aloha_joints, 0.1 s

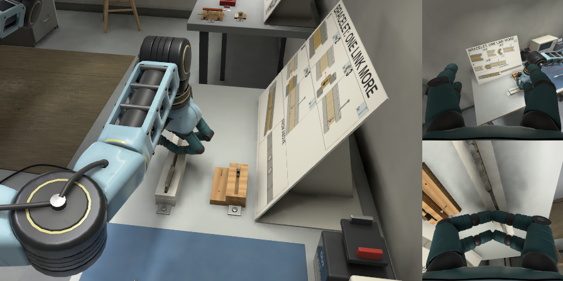R joints 80 6 -73 81 -105 90 102, 490 79 41, 11 20 -97, -86 52 0, 0, tips 19 -5 108, 19 6 108, -19 6 109, -19 -6 109. L joints 16 75 50 126 105 -80 94, 386 309 393, 84 -46 -30, -51 -85 -15, 112, tips 19 66 131, 19 -66 131, -19 -66 131, -19 66 131. Torso joints 591. Base. Camera 461 -543 527, 11 79 -60, 99 -11 3
[0.282, 1.311, 0.872, 2.200, 1.829, -1.393, 1.641, 1.00, 0.019, 0.066, 0.131, 0.019, -0.066, 0.131, -0.019, -0.066, 0.131, -0.019, 0.066, 0.131, 1.403, 0.108, -1.282, 1.408, -1.834, 1.579, 1.788, 0.00, 0.019, -0.005, 0.108, 0.019, 0.006, 0.108, -0.019, 0.006, 0.109, -0.019, -0.006, 0.109, 0.591, 0.000, 0.000, 0.000]

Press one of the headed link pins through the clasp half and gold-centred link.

[0.282, 1.310, 0.872, 2.200, 1.829, -1.393, 1.641, 1.00, 0.019, 0.066, 0.131, 0.019, -0.066, 0.131, -0.019, -0.066, 0.131, -0.019, 0.066, 0.131, 1.407, 0.079, -1.274, 1.366, -1.792, 1.563, 1.579, 0.00, 0.019, -0.003, 0.107, 0.019, 0.004, 0.107, -0.019, 0.004, 0.107, -0.019, -0.004, 0.107, 0.591, 0.000, 0.000, 0.000]
